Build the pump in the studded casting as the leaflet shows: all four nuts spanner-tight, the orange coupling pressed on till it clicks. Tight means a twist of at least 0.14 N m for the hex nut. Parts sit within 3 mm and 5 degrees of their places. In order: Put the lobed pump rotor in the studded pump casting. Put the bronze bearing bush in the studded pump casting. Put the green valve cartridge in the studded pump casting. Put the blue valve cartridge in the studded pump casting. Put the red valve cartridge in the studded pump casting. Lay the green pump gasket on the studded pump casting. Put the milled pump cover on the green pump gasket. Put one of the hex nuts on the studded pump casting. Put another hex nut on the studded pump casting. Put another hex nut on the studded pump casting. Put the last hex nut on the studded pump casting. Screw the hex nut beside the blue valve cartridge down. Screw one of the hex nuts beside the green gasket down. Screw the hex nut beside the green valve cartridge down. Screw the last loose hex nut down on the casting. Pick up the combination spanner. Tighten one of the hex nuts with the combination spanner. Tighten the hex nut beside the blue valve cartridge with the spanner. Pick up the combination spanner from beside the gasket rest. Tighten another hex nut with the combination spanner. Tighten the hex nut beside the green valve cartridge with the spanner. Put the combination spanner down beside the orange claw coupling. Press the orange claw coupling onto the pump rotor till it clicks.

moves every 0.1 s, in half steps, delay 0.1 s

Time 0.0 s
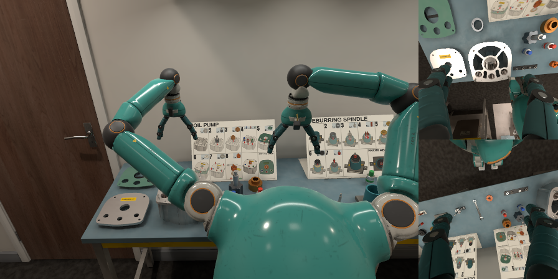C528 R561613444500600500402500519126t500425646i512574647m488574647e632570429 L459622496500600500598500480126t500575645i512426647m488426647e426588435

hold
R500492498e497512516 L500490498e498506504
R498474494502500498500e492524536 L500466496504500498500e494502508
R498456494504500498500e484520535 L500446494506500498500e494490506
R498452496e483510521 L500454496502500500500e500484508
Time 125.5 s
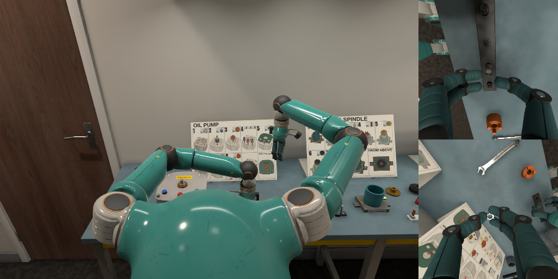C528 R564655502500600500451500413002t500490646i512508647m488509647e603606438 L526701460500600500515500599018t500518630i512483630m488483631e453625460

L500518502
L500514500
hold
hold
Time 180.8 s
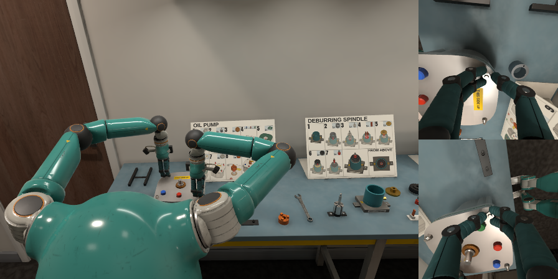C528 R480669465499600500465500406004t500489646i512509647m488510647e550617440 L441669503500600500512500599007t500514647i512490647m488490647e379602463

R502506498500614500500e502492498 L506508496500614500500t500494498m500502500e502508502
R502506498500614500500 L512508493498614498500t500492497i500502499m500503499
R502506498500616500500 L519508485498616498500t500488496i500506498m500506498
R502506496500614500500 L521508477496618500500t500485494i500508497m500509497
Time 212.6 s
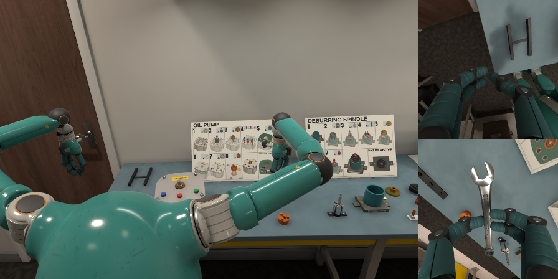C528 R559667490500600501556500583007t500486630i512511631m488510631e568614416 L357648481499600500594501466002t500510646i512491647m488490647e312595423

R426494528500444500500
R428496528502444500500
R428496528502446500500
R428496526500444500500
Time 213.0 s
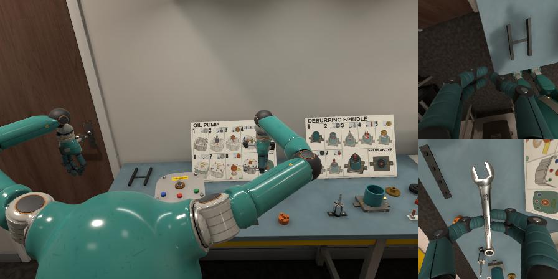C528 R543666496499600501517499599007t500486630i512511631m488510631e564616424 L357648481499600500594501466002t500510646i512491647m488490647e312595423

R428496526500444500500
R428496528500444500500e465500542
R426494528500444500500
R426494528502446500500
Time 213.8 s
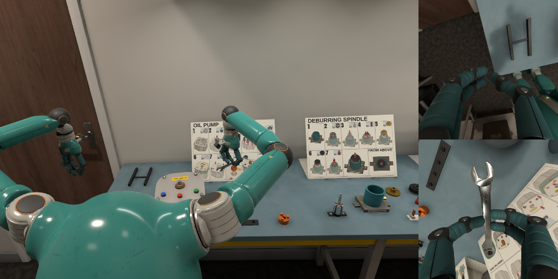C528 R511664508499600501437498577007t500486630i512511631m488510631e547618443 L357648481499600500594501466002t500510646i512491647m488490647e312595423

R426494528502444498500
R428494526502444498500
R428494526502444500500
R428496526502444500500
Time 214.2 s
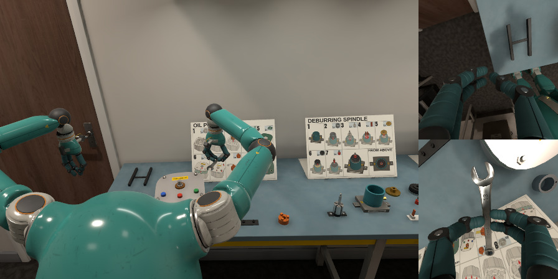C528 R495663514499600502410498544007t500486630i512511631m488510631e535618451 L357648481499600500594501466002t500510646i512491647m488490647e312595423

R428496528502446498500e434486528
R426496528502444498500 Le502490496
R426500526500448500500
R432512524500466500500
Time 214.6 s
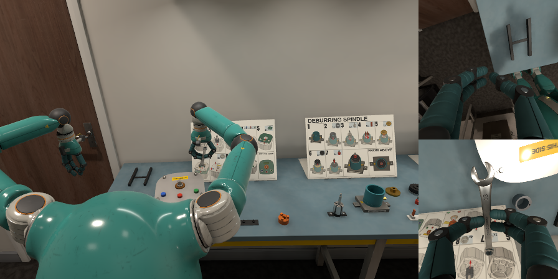C528 R479662520499600502400499503007t500486630i512511631m488510631e520616457 L357648481499600500594500466002t500510646i512491647m488490647e312594422

R441524522502484500500
R463532516502494500500
R488534505
R500526500
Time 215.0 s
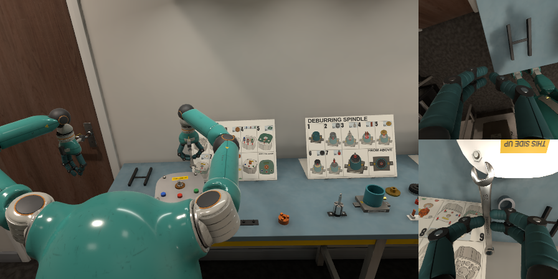C528 R467667524498600502401498486007t500486630i512511631m488510631e507618460 L357648481499600500594500466002t500510646i512491647m488490647e312593422

R502514500
R500506500
hold
hold
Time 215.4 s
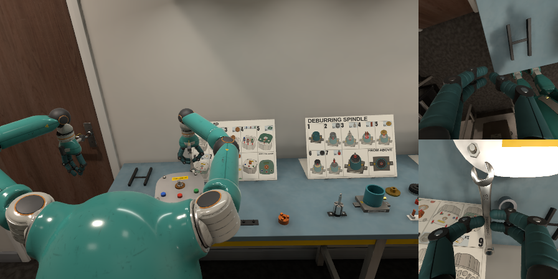C528 R467671524498600502401498486007t500486630i512511631m488510631e507620460 L357648481499600500594500466002t500510646i512491647m488490647e312593422

hold
R502502496498496498500
R502506494498494496500
R500506492
R503504490
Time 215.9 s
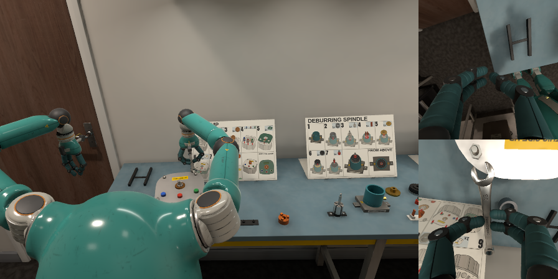C528 R467672524500600501401500484007t500486630i512511631m488510631e507620460 L357648481499600500594500466002t500510646i512491647m488490647e312593422

R504502492
R504500492
R504500492
R504500492
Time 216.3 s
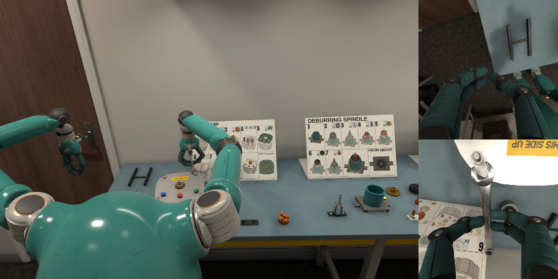C528 R468672522500600502401500483007t500486630i512511631m488510631e510621459 L357648481499600500594500466002t500510646i512491647m488490647e312593422

R505500490
R505500490
R505500490
R505500490
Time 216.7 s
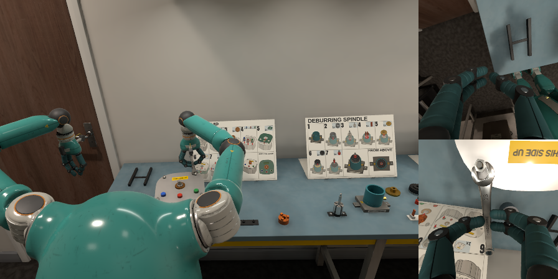C528 R469672520500600502401500484007t500486630i512511631m488510631e513621459 L357648481499600500594500466002t500510646i512491647m488490647e312593422

hold
hold
hold
R510498501500514500500
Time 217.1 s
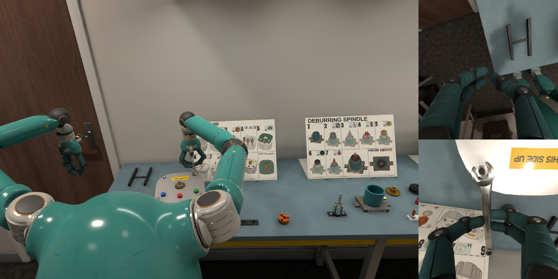C528 R469672519500600502401500484007t500486630i512511631m488510631e514622459 L357648481499600500594500466002t500510646i512491647m488490647e312593422

R520498501500528500500
R524500501500536500500
R524500499500538500500
R524500497500536500500e518494495
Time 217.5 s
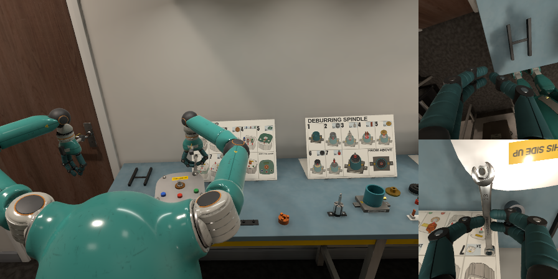C528 R472672519500600501400500501007t500486630i512511631m488510632e516622458 L357648481500600500594500466002t500510646i512491647m488490647e312593422

R522500497500536500500
R522498495500536500500
R524500493500536500500
R523500491500536500500
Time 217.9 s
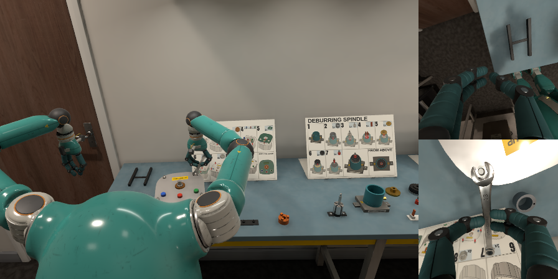C528 R477672518500600501404500529007t500486630i512511631m488510632e520621457 L357648481500600500594500466002t500510646i512491647m488490647e312593422

R523498491500536500500
R523498489500536500500
R521500489500534500500
R512500493500522500500
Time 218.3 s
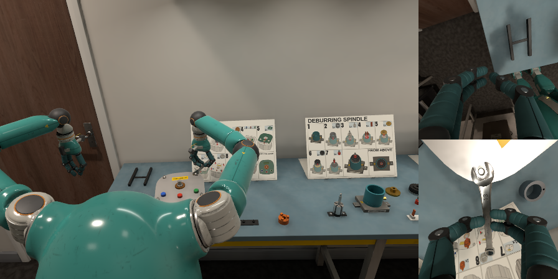C528 R482672517500600501416500554007t500486630i512511631m488510632e524622455 L357648481500600500594500466002t500510646i512491647m488490647e312593422

hold
hold
hold
R510500493500516498500
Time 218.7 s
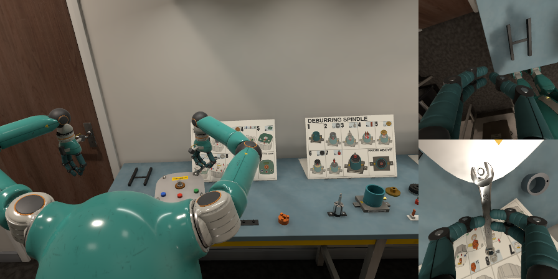C528 R483672516500600501421500561007t500486630i512511631m488511632e526623455 L357648481500600500594500466002t500510646i512491647m488490647e312593422

R519500487500532498500
R519498483500536500500
R517500483500534500500
R513500489500522500500
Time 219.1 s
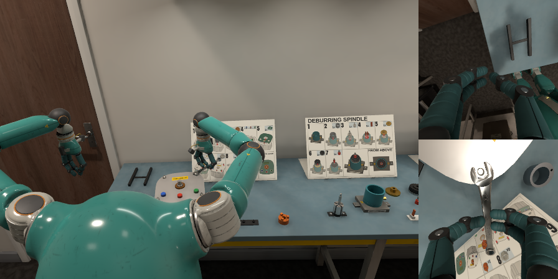C528 R485672514501600501433500575007t500486630i512511631m488511632e529623454 L357648481500600500594500466002t500510646i512491647m488490647e312593422

hold
hold
hold
R500500500500494500500
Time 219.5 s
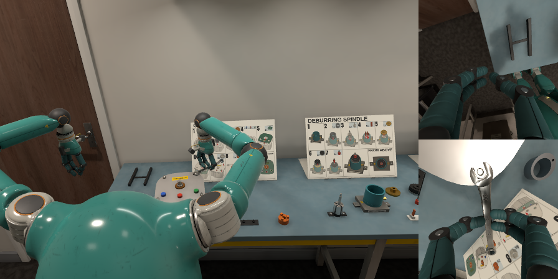C528 R486672513501600501441499581007t500487630i512511632m488512632e531623453 L357648481500600500594500466002t500510646i512491647m488490647e312593422

R498498504500488500500
R500498506500490500500
R501498510500494498500
R507498514500496498500
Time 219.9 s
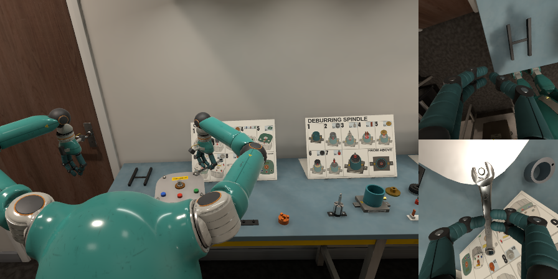C528 R486672514501600501436500577007t500487630i512511632m488511632e530623453 L357648481499600500594500466002t500510646i512491647m488490647e312593422

R509498517500496500500
R509492517
R505484512
R498464502e496474502
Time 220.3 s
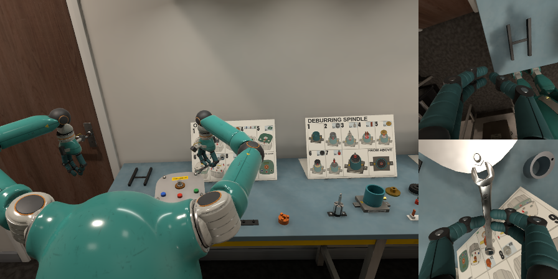C528 R488671517502600501435500576007t500487630i512511632m488511632e528622454 L357648481499600500594500466002t500510646i512491647m488490647e312593422

R487448489500498500500
R468450468500486500500
R449468447500472500500
R445482445500456500500
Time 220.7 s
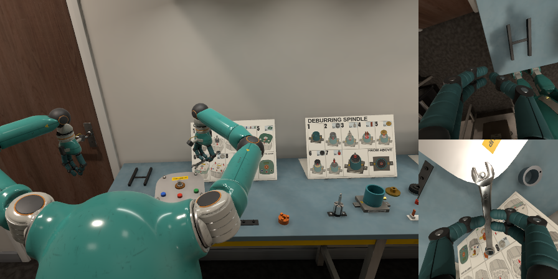C528 R483662512501600502429500570007t500487630i512511632m488511632e528617454 L357648481499600500594500466002t500510646i512491647m488490647e312593422

R447492447498442500500
R449496449498436500500
R449494449498436502500
R449492449498436502500e496484502
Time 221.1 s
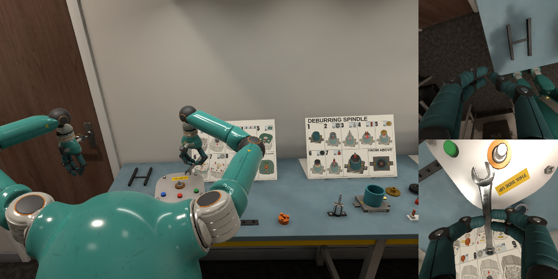C528 R472660501501600502406500534007t500487630i512511632m488511632e528617454 L357648481499600500594500466002t500510646i512491647m488490647e312593422

R451494451498436500500e494472502
R451494451500436500500e488482503
R451494449498436500500e484496505
R451494449498436500500e479500509
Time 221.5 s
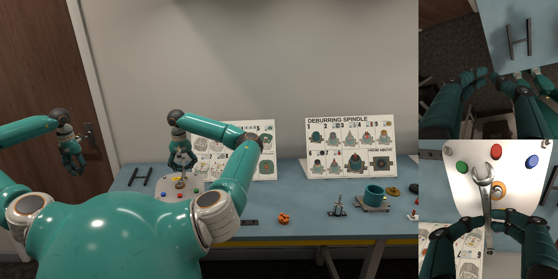C528 R461658489500600502401500486007t500487630i512511632m488511632e527614454 L357648481499600500594500466002t500510646i512491647m488490647e312593422

R451496451498436500500e477500509
R449494451498436500500
R449492449498438502500
R449496449498438502500e471488508
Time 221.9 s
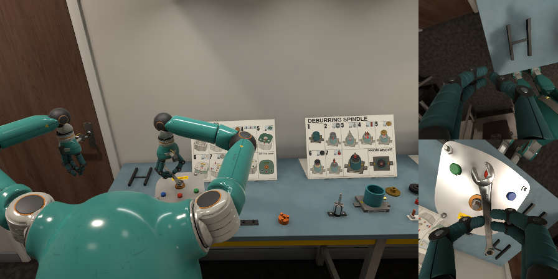C528 R450657478499600501420500441007t500487630i512511632m488511632e521614456 L357648481499600500594500466002t500510646i512491647m488490647e312593422

R451494451500436500500e470474506
R451494449500436500500e465480508
R449494449498436500500
R451496449498436500500
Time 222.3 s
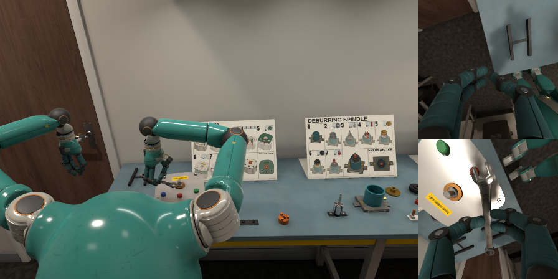C528 R439656467498600500457499410007t500487630i512511632m488511632e514610458 L357648481499600500594500466002t500510646i512491647m488490647e312593422

R451492451500436502500
R451496449500436502500
R449500449500436500500
R451510451500436500500
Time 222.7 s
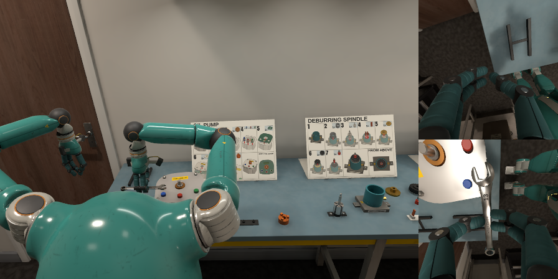C528 R428655456498600499505499400007t500487630i512511632m488511632e504611460 L357648481499600500594500466002t500510646i512491647m488490647e312594422

R457524455498438500500
R470544468498450500500
R483556483500464500500
R494554494500482500500e496526500
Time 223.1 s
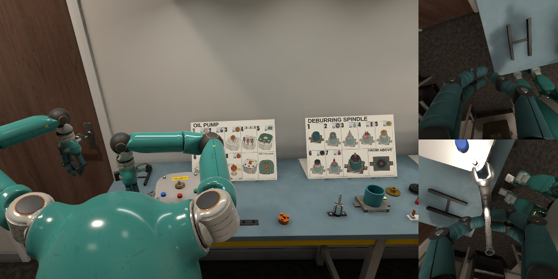C528 R420662447499600498545499411007t500487630i512511632m488511632e494615461 L357648481499600500594500466002t500510646i512491647m488490647e312594422

R498544498
R500526500
R502514500
R502506500
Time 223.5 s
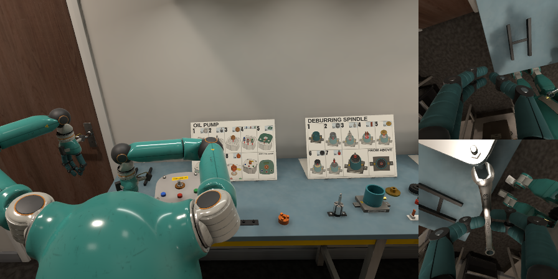C528 R420670447499600498549499413007t500487630i512511632m488511632e493620461 L357648481499600500594500466002t500510646i512491647m488490647e312593422

R500502500
hold
hold
R502502502502498500500
R504504504502496502500
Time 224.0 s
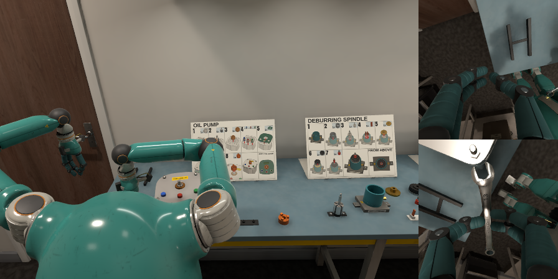C528 R420671447499600498549499413007t500487630i512511632m488511632e493620461 L357648481499600500594500466002t500510646i512491647m488490647e312593422

R506506506
R506504506
R508502506
R508500506
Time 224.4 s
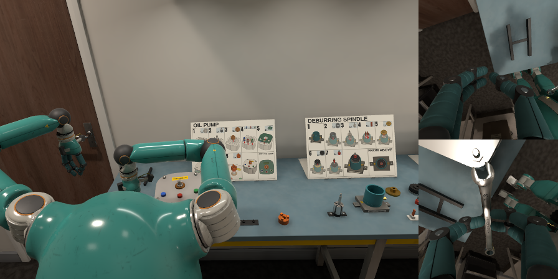C528 R421672448498600499551500414007t500487630i512511632m488511632e495621461 L357648481499600500594500466002t500510646i512491647m488490647e312593422

R506500506
R506500506
R508500508
R507500510
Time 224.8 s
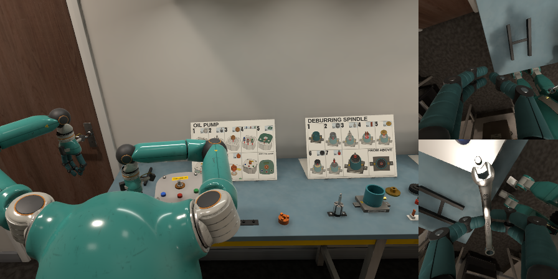C528 R422672449498600499551500414007t500487630i512511632m488511632e497621461 L357648481499600500594500466002t500510646i512491647m488490647e312593422

R508498508
R506498508500502498500
R499500512500514498500
R493500516502528500500
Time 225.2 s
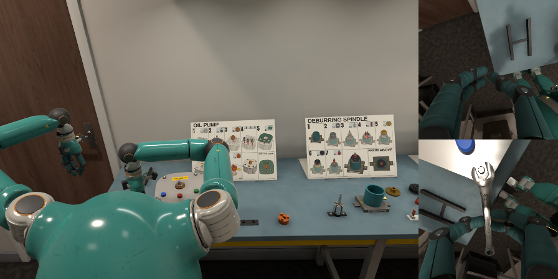C528 R424672451499600499550500413007t500487630i512511632m488511632e498621461 L357648481499600500594500466002t500510646i512491647m488490647e312593422

R491500519502534502500
R493500520500534500500
R493500520500534500500
R495500520500534500500
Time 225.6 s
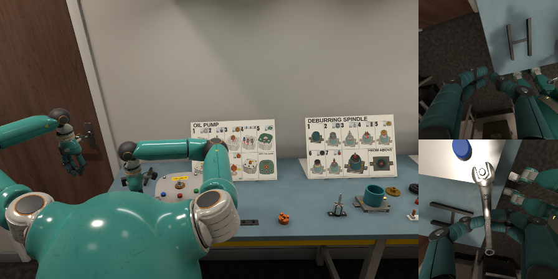C528 R422672455498600499529500404007t500487630i512511632m488511632e497621461 L357648481499600500594500466002t500510646i512491647m488490647e312593422

R497500520500534502500
R497498522500534502500
R499498522500534500500
R501500520502534500500
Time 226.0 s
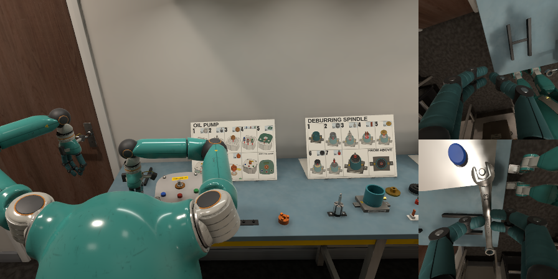C528 R421672459498600499503500400007t500487630i512511632m488511632e497621461 L357648481499600500594500466002t500510646i512491647m488490647e312593422

R501500520502534500500
R503500522500534500500
R505500520500534500500
R505500520500534500500e506492500
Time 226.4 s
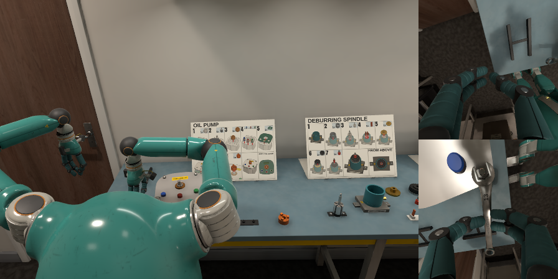C528 R421672464498600500477500403007t500487630i512511632m488511632e497621461 L357648481499600500594500466002t500510646i512491647m488490647e312593422

R507500520500534500500
R509498521500534502500
R509498519502534502500
R509500517502532500500
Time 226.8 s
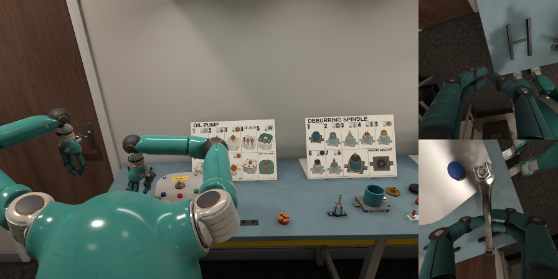C528 R423672468498600500452499412007t500487630i512511632m488511632e498620461 L357648481499600500594500466002t500510646i512491647m488490647e312593422

R505500510500520500500
R502500504
hold
hold
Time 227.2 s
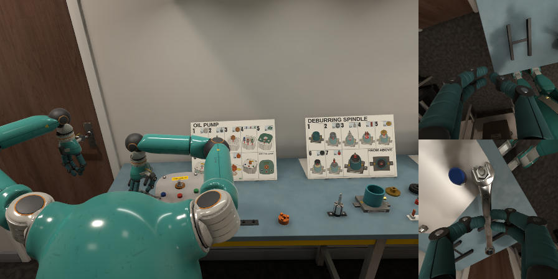C528 R424672471498600501439500421007t500487630i512511632m488511632e499620461 L357648481499600500594500466002t500510646i512491647m488490647e312593422

R496500500500496500500
R492500500500494500500
R484498503
R480498505500496500500
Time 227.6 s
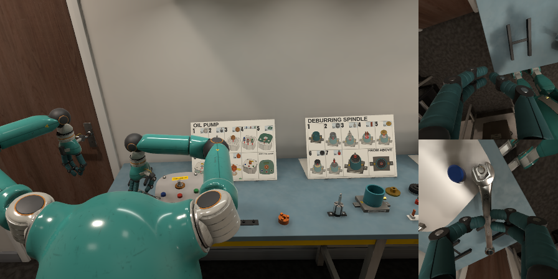C528 R423672471498600501441500419007t500487630i512511632m488511632e498620461 L357648481499600500594500466002t500510646i512491647m488490647e312593422

R478500501500492500500
R480500497500486500500
R483498487500476500500
R485498477500468500500
